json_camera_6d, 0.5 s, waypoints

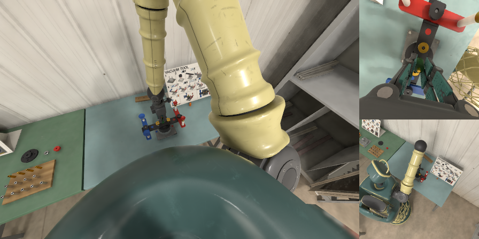R -116 -8 783, 0 54 84, 40 77 -50, 20. Base. Head -33 57. Camera 808, 0 -55 -84
{"arm": {"position": [-0.116, -0.008, 0.783], "rotation": [0.915, -0.341, 0.215, 0.403, 0.769, -0.497], "gripper": 0.020}, "base": [0.000, 0.000, 0.000], "head": [-0.573, 0.988]}

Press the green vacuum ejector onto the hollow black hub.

{"arm": {"position": [-0.115, -0.006, 0.790], "rotation": [0.915, -0.340, 0.216, 0.403, 0.769, -0.497], "gripper": 0.000}, "base": [0.000, 0.000, 0.000], "head": [-0.572, 0.988]}
